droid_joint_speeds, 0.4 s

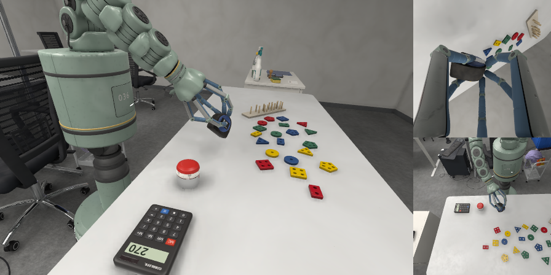R joints 15 15 36 26 6 8 -103, 545 -74 135, 58 46 -67, 67 21 72, 30, tips 0 -33 190, 20 -7 187, 6 8 183, -12 17 187, -31 -10 190. Torso joints 161. Camera 638 -682 365, -21 87 -45, 97 25 4

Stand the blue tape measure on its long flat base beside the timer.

[0.21, 0.28, -0.04, -0.16, 1.15, 0.49, -0.94, 0.92, 0.000, 0.000, 0.000, 0.000, -0.002, 0.000, 0.000, 0.000, 0.000, 0.000, 0.000, 0.000, 0.000, -0.003, 0.000, -0.001]
